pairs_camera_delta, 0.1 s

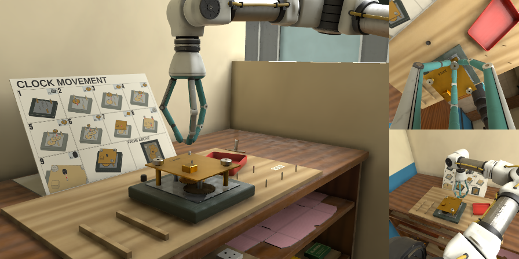R -18 22 882, 0 98 19, 97 5 -24, 19, tips 0 -16 199, 15 8 200, -13 8 200. Base. Camera 320, 0 -98 -20

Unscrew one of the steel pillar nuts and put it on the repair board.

position x=-24 y=-11 z=+20 rotation rx=-0.2 ry=+24.5 rz=+4.9 grip=-15 thumb thumb_x=+0 thumb_y=+6 thumb_z=-2 index index_x=-11 index_y=-6 index_z=-4 middle middle_x=+8 middle_y=-3 middle_z=-3 | base forward=+0 left=+0 turn_left=+0.0
